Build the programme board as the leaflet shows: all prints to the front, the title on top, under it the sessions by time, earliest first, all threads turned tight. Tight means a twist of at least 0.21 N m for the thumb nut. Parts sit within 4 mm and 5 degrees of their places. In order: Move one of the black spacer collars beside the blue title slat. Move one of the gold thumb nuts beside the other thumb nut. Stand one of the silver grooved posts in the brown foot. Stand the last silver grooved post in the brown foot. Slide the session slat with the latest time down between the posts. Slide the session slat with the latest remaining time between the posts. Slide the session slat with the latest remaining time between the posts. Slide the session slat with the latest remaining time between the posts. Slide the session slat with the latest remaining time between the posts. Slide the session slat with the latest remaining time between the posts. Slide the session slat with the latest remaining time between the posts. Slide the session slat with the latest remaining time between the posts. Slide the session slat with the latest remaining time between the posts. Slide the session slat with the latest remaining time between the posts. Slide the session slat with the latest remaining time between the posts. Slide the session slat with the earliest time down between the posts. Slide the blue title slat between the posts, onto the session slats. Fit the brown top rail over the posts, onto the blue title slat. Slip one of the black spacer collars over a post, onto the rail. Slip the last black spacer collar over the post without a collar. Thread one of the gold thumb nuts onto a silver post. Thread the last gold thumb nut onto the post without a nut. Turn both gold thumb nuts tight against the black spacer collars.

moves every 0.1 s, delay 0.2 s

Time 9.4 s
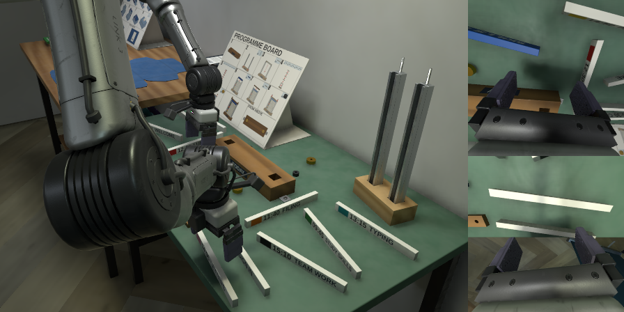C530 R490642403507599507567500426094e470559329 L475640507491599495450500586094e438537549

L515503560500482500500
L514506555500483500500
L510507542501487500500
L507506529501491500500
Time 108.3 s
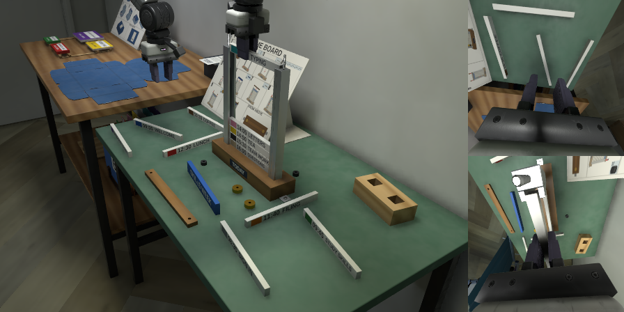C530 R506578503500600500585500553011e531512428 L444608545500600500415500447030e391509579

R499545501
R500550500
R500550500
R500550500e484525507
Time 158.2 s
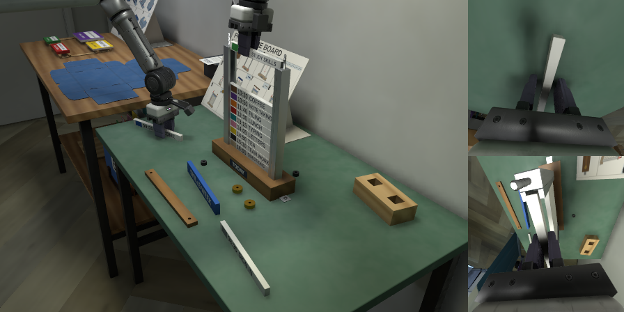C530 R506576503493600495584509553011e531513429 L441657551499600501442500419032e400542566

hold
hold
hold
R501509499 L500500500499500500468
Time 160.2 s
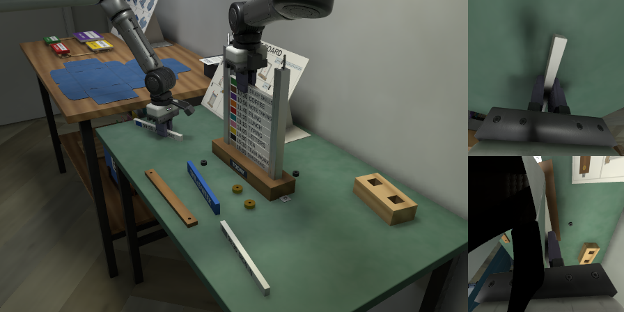C530 R506599503500600500585500553011e527525429 L441657551500600500442500418011e400542566

hold
hold
hold
hold
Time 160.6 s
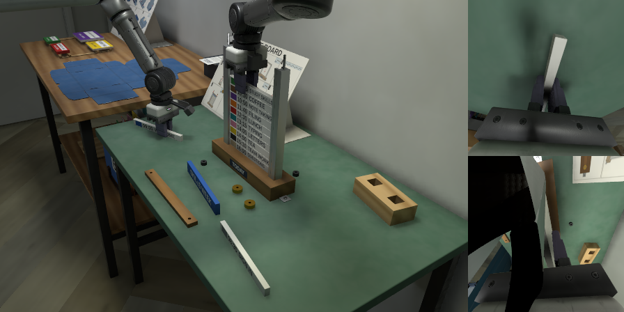C530 R506600503500600499585500553032e527525429 L441657551500600500442500418011e400542566

hold
L500498500
L500488500
L501476499
L504464494499501501500e495477514
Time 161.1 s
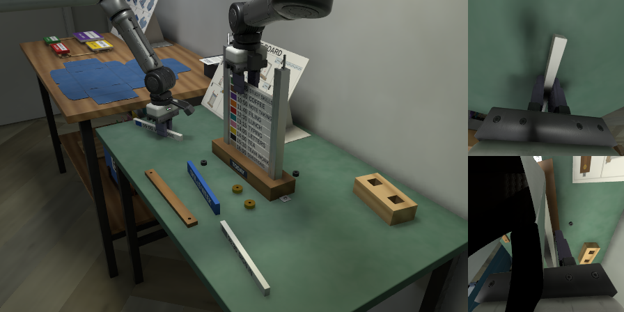C530 R506600503500600499585500553032e527525430 L441656551500600500442500419011e400542566

R500498500 L509457485498502501500e499475514
R501487500 L517455473497503502500
R498477498 L522457464497505504500
R484473490 L526458459496506504500
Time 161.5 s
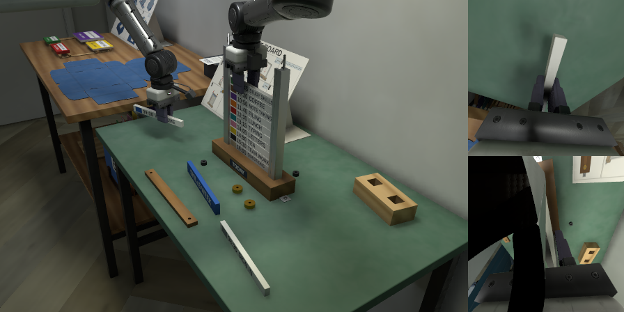C530 R506599503500600499585500553032e527525429 L444640547499600499441499420011e397533571

R469478479 L526458458496506504500
R460490466499500500500e508495485 L524458458496506504500
R463504455498501499500 L525458458496506504500
R481517447496502498500 L526459458496506504500e536488493
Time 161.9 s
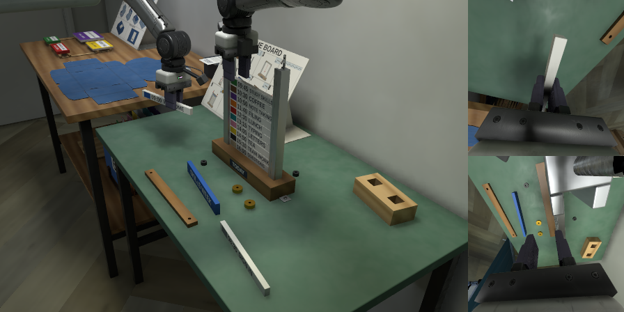C530 R497589497501600500585500553032e530520427 L454622530493600494435491425011e404527573

R499527443494502498500 L526459458496505504500e538488491
R510532441494502497500 L527459459496505504500e539487489
R511533441494502497500 L529459461496506505500
R511533442493502497500 L532460464497506505500
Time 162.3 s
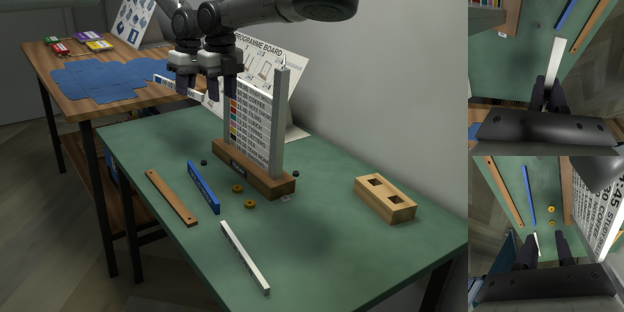C530 R492598471504600493586500550032e534524412 L467603511487598489429483432011e423521569

R512533442493502497500 L536461466497506505500
R512533443494502497500e500508465 L540464469497506504500
R511533442494503497500e499507466 L544465471497506504500
R511532443494503497500 L546467473497505504500
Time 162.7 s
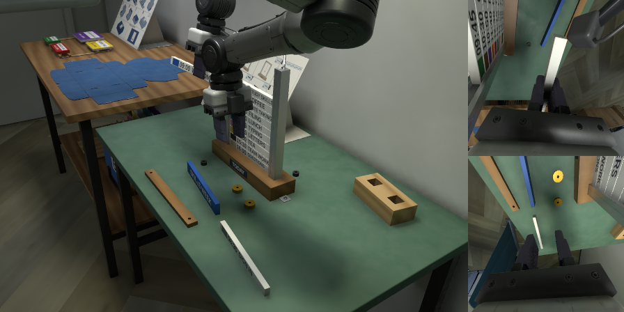C530 R497611450508598485588500548032e535528400 L480588498479597486425475439011e436517563

R511532442493502497500 L548469476497505504500
R511531443494502497500 L546476483497505504500
R512532444494502497500e488514459 L544485493498504503500
R511530446494502497500 L534496502
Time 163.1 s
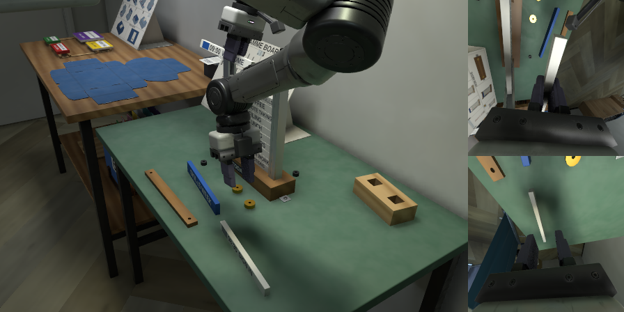C530 R502625426512596475589501545032e535531385 L499574487472595484422468446011e453512551

R509528450494502497500e487512467 L523503507
R507521463496502498500e488510473 L511504507
R505514475497501498500e491507481
R503507487
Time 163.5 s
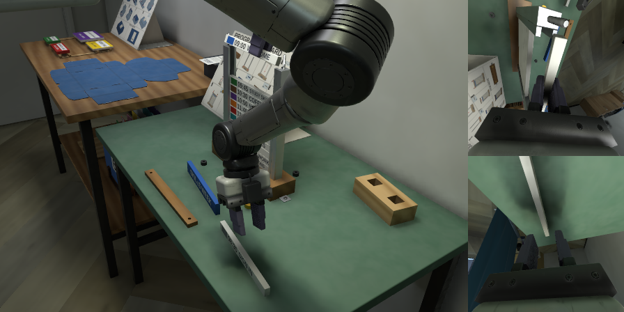C530 R507637404515593467591501542032e530537369 L512573488470594483422465448011e461511542

hold
hold
hold
hold
hold
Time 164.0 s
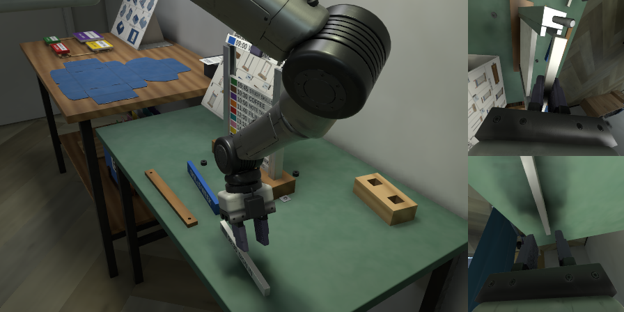C530 R508640399516592465591500542032e528539364 L513573489470594483421466448011e461511542

hold
R496504509505500503500 L502502500
R492510519511500505500 L505504500
R486517531519501508500 L506505499
R482521538523501510500 L506505499
R485525533520500509500 L504504500501501497500
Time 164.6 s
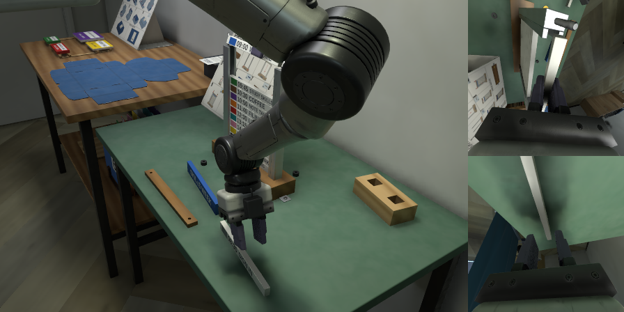C530 R506642403512595472591500542032e527539364 L514573489470594483421466448011e461512541

R491526522513499506500 L502503501503502494500
R496524510507500503500e494512510 L500503501507501488500e497490508
R498519503e496509509 L499503501509501483500
R500510500e497505504 L498504500509501482500
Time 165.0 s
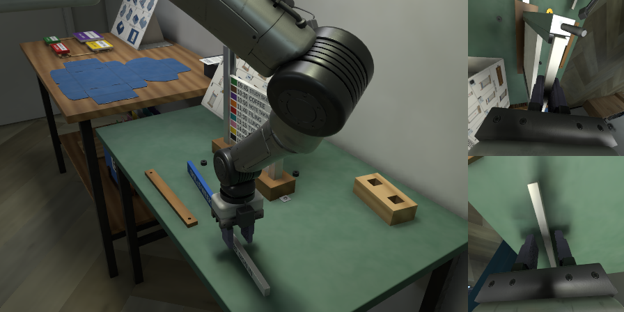C530 R500652415500600498591501541032e523546366 L515575489474595486419470449011e462512540

R500503500 L497506500508500485500
L498504499505500491500
hold
hold
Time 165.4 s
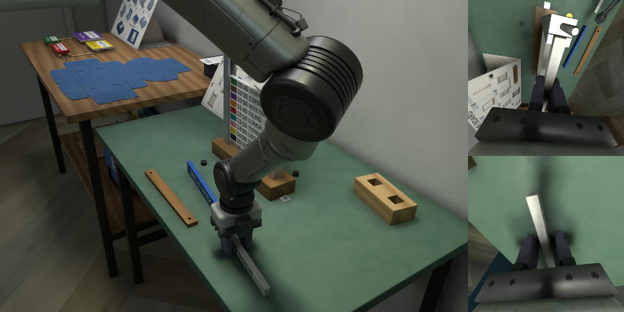C530 R500657416499600500591501541032e522548368 L514577489497600499415497447011e460508544

hold
R500500500500500500468 L500511500
L500523500
L499533500501499500500
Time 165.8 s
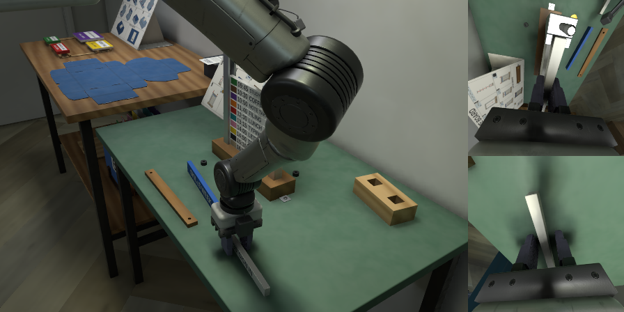C530 R500657416499600500591501541032e522548368 L514578489500600500415500447011e460508544

L500534501
L500528500
L500518500
hold
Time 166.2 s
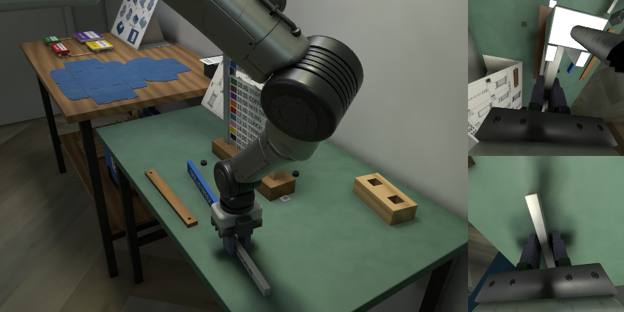C530 R500657416499600500591501541015e522548368 L514591489499600501415500447011e460517541

L500502500
hold
hold
L500501500500500501519
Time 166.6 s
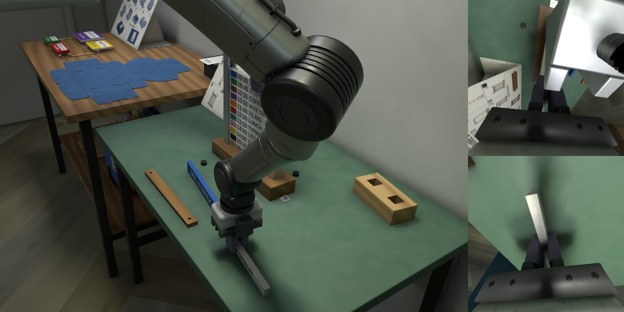C530 R500657416499600500591500541011e522548368 L514594489500600501415500447011e459518541

hold
hold
L499501500
hold
